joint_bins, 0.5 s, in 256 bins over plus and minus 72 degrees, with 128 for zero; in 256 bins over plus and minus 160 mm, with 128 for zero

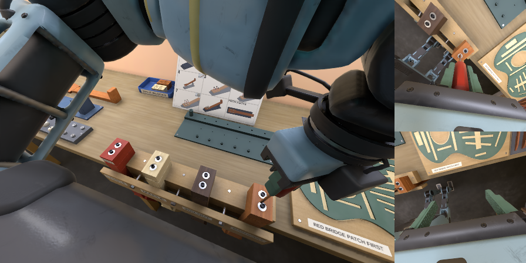R joints 39 114 23 126 131 -102 43, 291 -365 302, 0 0 -100, 0 -100 0, 110. L joints 142 2 -85 104 115 -89 -44, 321 -72 218, 0 1 -100, 54 -84 -1, 26. Torso joints 405. Base. Head 20 48. Camera 188 27 448, 63 23 -74, 34 -94 0

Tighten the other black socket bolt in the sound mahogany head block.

128 128 128 128 128 128 128 255 129 128 125 128 129 131 139 0 128 128 128 128 128 128
